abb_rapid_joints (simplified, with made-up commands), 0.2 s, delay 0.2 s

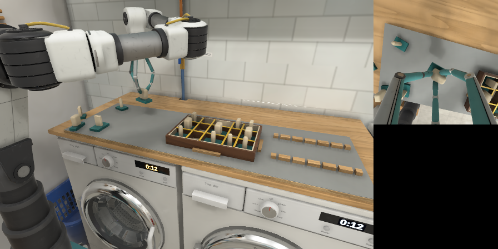R joints 96 39 -83 93 -88 99 -20, 534 -112 146, 1 0 -100, -26 -97 0, 21, tips 0 -15 198, 16 8 199, -16 8 199. Torso joints 341. Base. Camera -273 -678 427, 83 36 -43, 39 -92 -2
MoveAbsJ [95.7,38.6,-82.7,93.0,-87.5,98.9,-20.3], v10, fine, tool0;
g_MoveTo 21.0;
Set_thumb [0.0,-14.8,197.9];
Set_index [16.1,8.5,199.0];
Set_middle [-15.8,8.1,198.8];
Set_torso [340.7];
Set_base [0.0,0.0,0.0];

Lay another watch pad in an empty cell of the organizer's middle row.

MoveAbsJ [97.0,55.6,-83.6,98.6,-86.3,100.5,-0.7], v400, fine, tool0;
g_MoveTo 6.1;
Set_thumb [0.0,-6.0,195.2];
Set_index [0.8,1.6,194.1];
Set_middle [-1.3,1.4,193.9];
Set_base [0.0,-0.1,0.0];
